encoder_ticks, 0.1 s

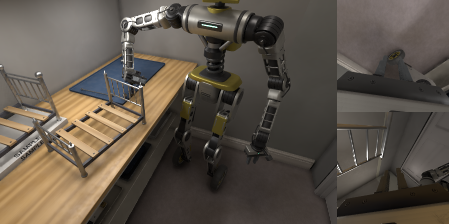R joints 45 73 -105 96 34 77 165, 326 -225 971, 35 87 33, -73 48 -48, 20. L joints -33 18 -2 64 -153 33 -146, 49 350 512, 0 0 -100, 71 -71 0, 30. Torso joints 468. Base. Camera 906 397 1430, -62 -48 -62, -62 79 0
2557,2877,851,3145,2430,2922,3920,20,1674,2253,2027,2780,303,2419,383,30,468,0,0,2048

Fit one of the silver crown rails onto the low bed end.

2609,2893,864,3066,2287,2921,3903,20,1672,2253,2028,2785,302,2421,384,30,467,0,0,2048
